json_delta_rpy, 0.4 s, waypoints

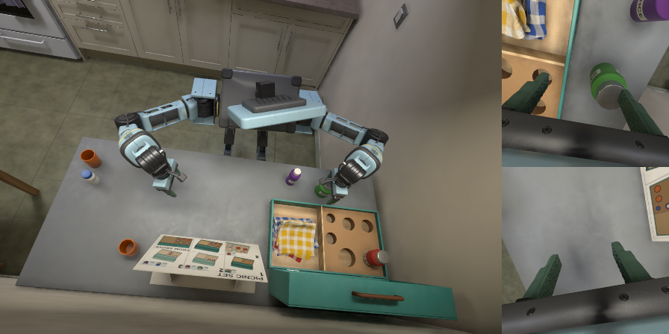R 508 -320 184, 2 24 -97, 99 -14 -1, 72. L 487 326 155, 0 0 -100, -100 8 0, 98. Base. Camera 853 -147 1111, -43 12 -90, -1 99 13

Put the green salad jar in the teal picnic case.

{"left": {"position": {"x": -58.3, "y": 40.3, "z": -10.2}, "rotation": {"roll": 0.0, "pitch": 0.3, "yaw": 0.0}}, "base": {"forward": 0.1, "left": 0.0, "turn_left": 0.0}}
